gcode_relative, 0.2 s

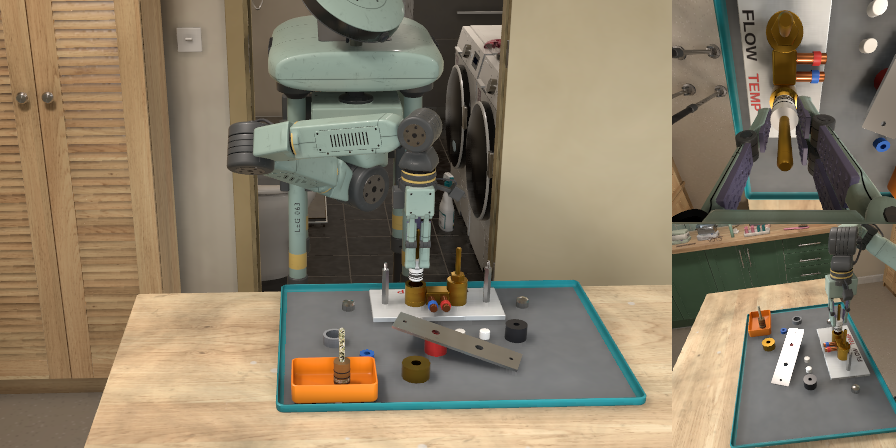R 623 93 117, 0 0 -100, 100 0 0, 26. Base. Camera 2307 -104 879, -92 2 -38, 3 100 0

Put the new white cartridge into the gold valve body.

G91 G1 X1.0 Y-0.1 Z-5.7 A0.0 B0.0 C0.0 S0.0
